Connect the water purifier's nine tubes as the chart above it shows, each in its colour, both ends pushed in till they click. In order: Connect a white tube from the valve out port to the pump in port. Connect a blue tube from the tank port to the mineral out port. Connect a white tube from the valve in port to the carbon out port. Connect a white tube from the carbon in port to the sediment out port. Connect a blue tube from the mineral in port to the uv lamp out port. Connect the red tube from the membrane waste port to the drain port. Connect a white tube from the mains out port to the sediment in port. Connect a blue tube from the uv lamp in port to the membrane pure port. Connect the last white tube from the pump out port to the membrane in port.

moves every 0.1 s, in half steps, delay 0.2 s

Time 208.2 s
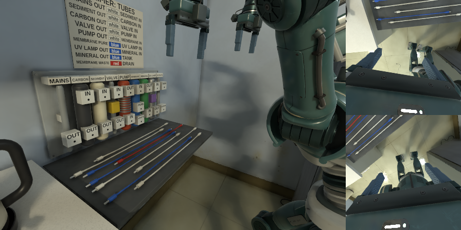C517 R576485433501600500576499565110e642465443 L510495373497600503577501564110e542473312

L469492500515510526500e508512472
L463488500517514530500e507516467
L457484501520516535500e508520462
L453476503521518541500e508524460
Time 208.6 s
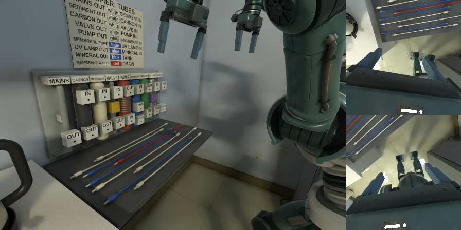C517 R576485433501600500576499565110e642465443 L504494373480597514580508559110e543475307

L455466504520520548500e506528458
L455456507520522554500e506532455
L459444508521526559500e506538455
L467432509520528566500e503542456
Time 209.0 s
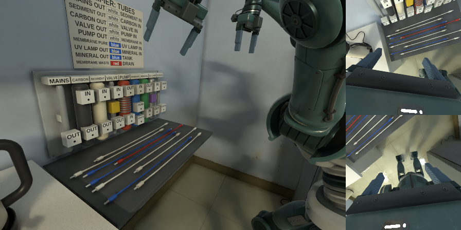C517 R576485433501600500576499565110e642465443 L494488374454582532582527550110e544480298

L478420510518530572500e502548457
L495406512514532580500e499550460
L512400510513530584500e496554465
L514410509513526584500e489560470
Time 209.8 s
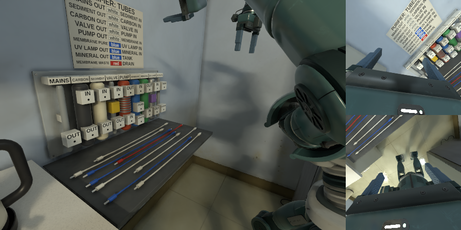C517 R576485433501600500576499565110e642465443 L489455378429495570528589535110e543502283

L526444503507510582500e468556507
L545454512503510586500e466554513
L566472524501512589500e461552522
L584492537498514590500
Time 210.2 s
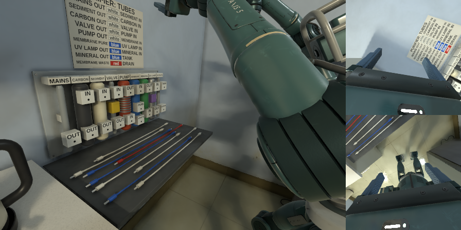C517 R576485433501600500576499565110e642465443 L492444380452454574476589540110e537514282

L602512547494516594500
L614534554491516594500
L622560561488518595500
L625584563486520598500
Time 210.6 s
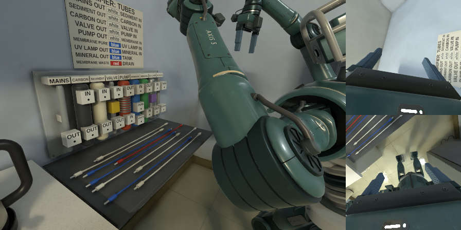C517 R576485433501600500576499565110e642465443 L512444389500438579428555543110e528524288

Re501500498 L620604559484522596500e464512548
L610624556481522597500e471500546
L606646551478526604500e470494551
L580652541476526597500e473486553
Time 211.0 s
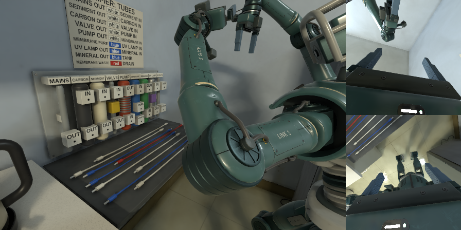C517 R576485434501600500576499565110e642465443 L537462402547463580414502551110e520529297

L551652530474524593500e476486547
L530650517472524592500e480478546
L508642509470522585500e483474548
L486630501470520582500e487472544
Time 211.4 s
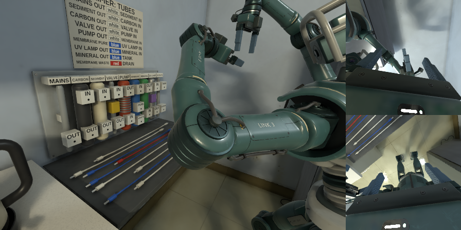C517 R576485433501600500576499565110e642465443 L554496410568523570443457570110e514527308

L467614493468520578500e491466539
L452596486468518575500e493466536
L445576482468514569500e494468535
L439558480470510564500e497470531
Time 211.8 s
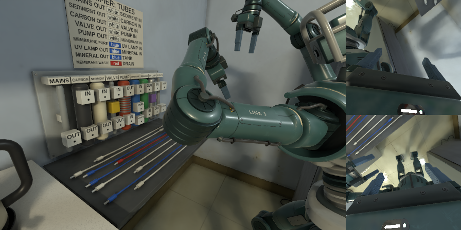C517 R576485433501600500576499565110e642465443 L549522410547573549485452586110e511521317

L436542477469508558500e499468526
L438528474472506552500e502470523
L444514476474504546500e503470518
L450504479476502540500e503474518
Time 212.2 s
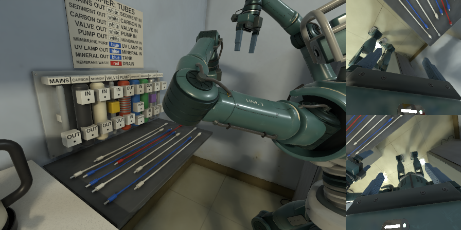C517 R576485433501600500576499565110e642465443 L536534405510596527511472595110e511514323

L456498481480500536500e504478514
L463496482484500528500e505480510
L470494485486500522500
L479494490491500516500
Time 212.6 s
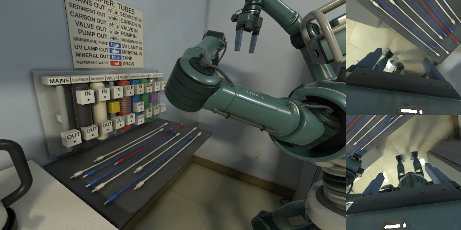C517 R576485433501600500576499565110e642465443 L525535401481598511517492598110e511508327

L490496494495498509500
L495498496496498505500
L498500499499500502500
hold
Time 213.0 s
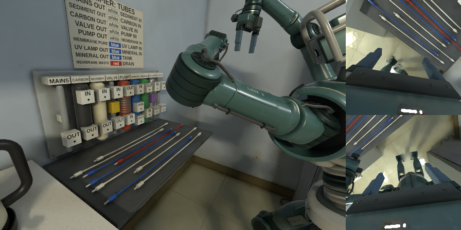C517 R576485433501600500576499565110e642465443 L521533398471596505517500599110e512506328

hold
hold
R499500502
R495502503500498503500
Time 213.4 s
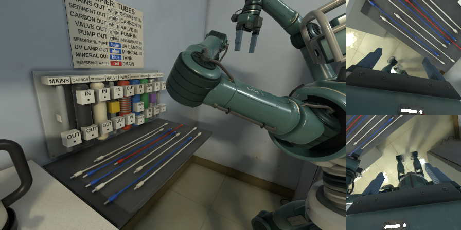C517 R576485433501600500576499565110e642465443 L521533398471596505517500599110e512506328

R486504507502496507500
R483504511504494511500
R476506516505492512500
R470506520507488516500
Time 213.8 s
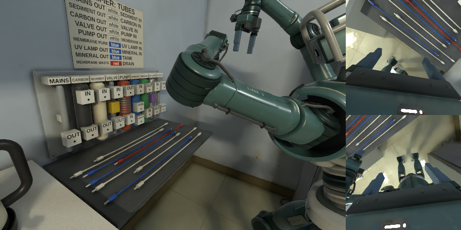C517 R574485435497600501574501567110e642465444 L521534398471596505517500599110e512506328

R464506522509486521500
R458504525510484522500
R451502530513480524500
R448500534516478527500
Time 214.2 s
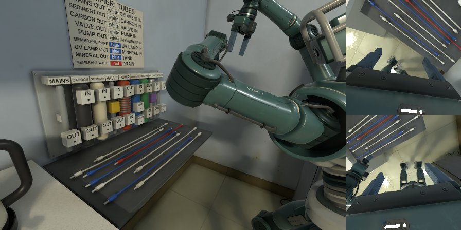C517 R567487439484598506567506574110e643466446 L521534398471596505517500599110e512506328

R445496535520476530500
R441490536525472532500
R439484538528470534500
R438476537533466536500
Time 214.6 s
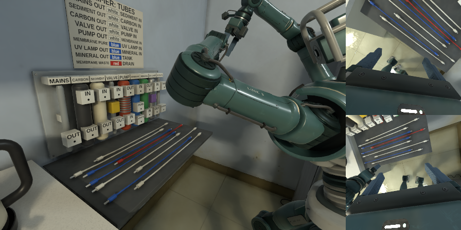C517 R556486446462592514551508586110e643468450 L521534398471596505517500599110e512506328

R438470534537464537500
R437462531543462539500
R441452523547460540500
R446444515555458541500
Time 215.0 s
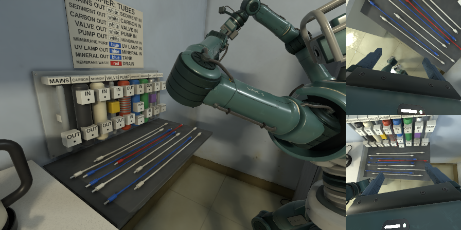C517 R542481454435573522526495596110e645470455 L521534398471596505517500599110e512506328

R454436505559458542500
R463432495563458543500
R473426485569458545500
R486424473575458548500e521516528
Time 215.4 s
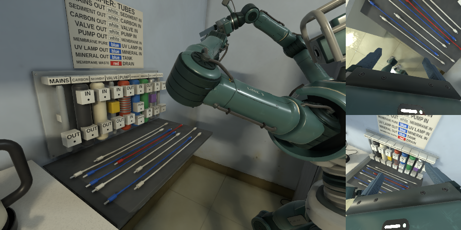C517 R531468456410539520502458591110e648473462 L521534398471596505517500599110e512506328

R502422460579460549500
R520426449582462551500
R537434440588464554500
R555448431593466555500
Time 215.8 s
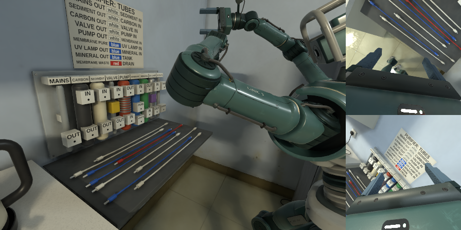C517 R529452449400498501502415553110e652477468 L521533398471596505517500599110e512506328

R568468429591470553500
R576492428591472550500
R581516432592472546500
R583542436590474542500e536520520
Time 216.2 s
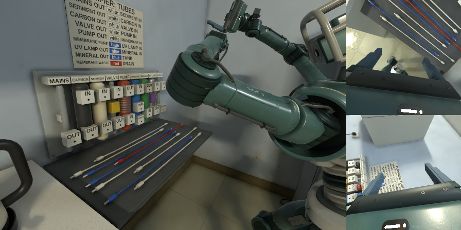C517 R542442434411471464534406492110e658482474 L521534398471596505517500599110e512506328

R580564445588474538500e530526523
R575586458589474534500e531522519
R573604473589474528500e532518514
R571620487588474522500e534520513 L500500500
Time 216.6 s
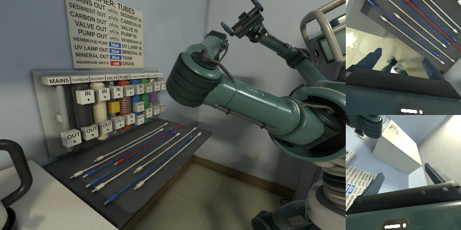C517 R559453421430482431565444448110e666486479 L521533398471596505517500599110e512506328

R567628504585474517500e532518511
R564634523583476513500e532518511
R561632539580476507500e532518509
R561628554580478502500e529518506
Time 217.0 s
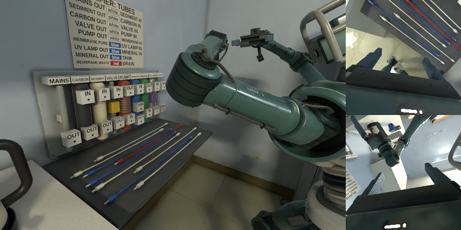C517 R575480420445523420582495443110e674491482 L521533399471596505517500599110e512506329

R558620567578480498500e529516506
R556610579573480494500e527514505
R559600589569482490500e526516503
R559588594564486486500e526516503
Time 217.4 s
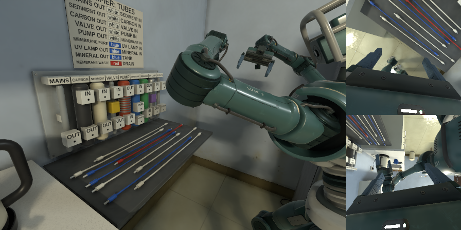C517 R588507433456565437590526464110e681495484 L521533399471596505517500599110e512506329

R556572595560488485500e524514502
R556558592555490484500e520514501
R556548589551494480500e520514501
R554536585545496481500e518510500
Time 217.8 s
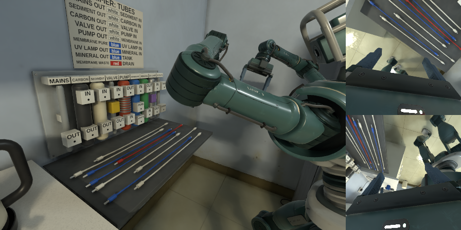C517 R601525453469590470595528488110e687499485 L521534398471596505517500599110e512506328

R554526579542496481500e518510500
R550518571537498481500e516510500
R545512561533500483500e514510499
R541508553529502485500e511508499
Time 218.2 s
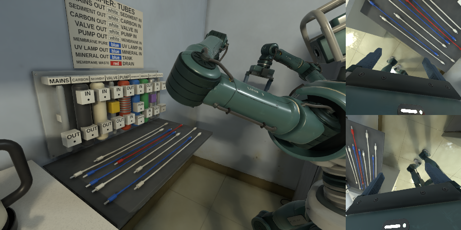C517 R613532471483599501599517500110e692502485 L521533399471596505517500599110e512506329

R538504545524502487500
R532502537519502487500
R525500529515502489500
R520498522512502492500
